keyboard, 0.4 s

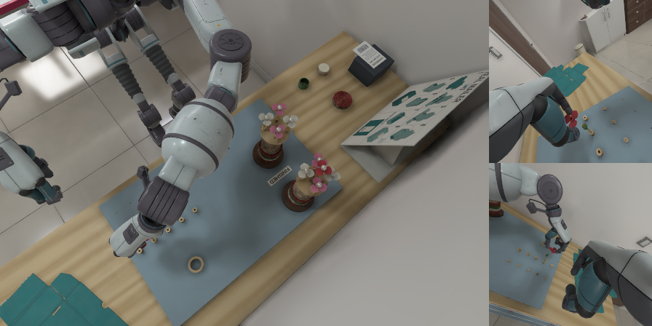R -429 654 183, 0 100 0, 55 0 -84, 12, tips 24 35 133, 26 81 135, 9 54 92. L -248 794 68, 0 100 0, 77 0 64, 19, tips 22 -30 153, 23 -83 155, 9 -54 86. Base. Camera 949, 4 94 35, 100 -4 0

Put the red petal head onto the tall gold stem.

L> d2 f4 w10 x15
